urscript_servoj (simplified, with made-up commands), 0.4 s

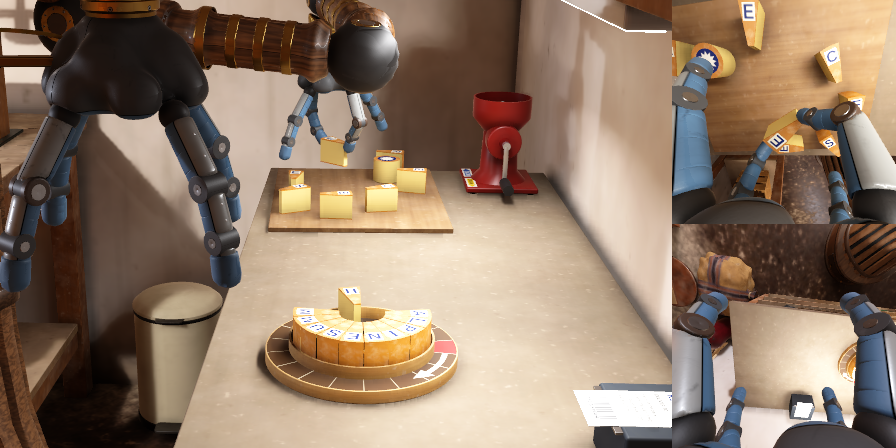R joints 38 106 -84 83 106 -98 -43, 756 -199 311, 0 0 -100, 0 100 0, 195, tips 0 -110 179, 109 0 179, 0 109 179, -109 0 179. L joints 25 85 85 118 -83 -95 27, 170 772 127, 2 8 -100, 99 -17 0, 55, tips 0 38 179, 126 0 172, 0 -37 179, -126 0 172. Torso joints 270. Base. Camera 1370 -680 573, -60 73 -31, 77 64 1
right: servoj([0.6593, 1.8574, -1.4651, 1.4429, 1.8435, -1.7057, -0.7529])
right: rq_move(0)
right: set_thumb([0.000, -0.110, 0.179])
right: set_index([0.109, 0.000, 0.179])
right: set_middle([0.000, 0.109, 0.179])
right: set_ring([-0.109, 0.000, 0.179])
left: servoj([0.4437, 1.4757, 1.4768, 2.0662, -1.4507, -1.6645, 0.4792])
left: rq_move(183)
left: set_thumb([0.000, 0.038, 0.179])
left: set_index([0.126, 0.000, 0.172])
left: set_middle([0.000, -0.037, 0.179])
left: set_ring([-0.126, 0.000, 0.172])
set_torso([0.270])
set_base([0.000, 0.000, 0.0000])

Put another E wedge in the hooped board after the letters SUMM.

right: servoj([0.6598, 1.8564, -1.4656, 1.4436, 1.8428, -1.7046, -0.7531])
left: servoj([0.2317, 1.4736, 1.4549, 2.2165, -1.4922, -1.6808, 0.6059])
left: rq_move(202)
left: set_thumb([0.000, 0.030, 0.176])
left: set_index([0.117, 0.000, 0.176])
left: set_middle([0.000, -0.025, 0.174])
left: set_ring([-0.115, 0.000, 0.177])
set_torso([0.271])
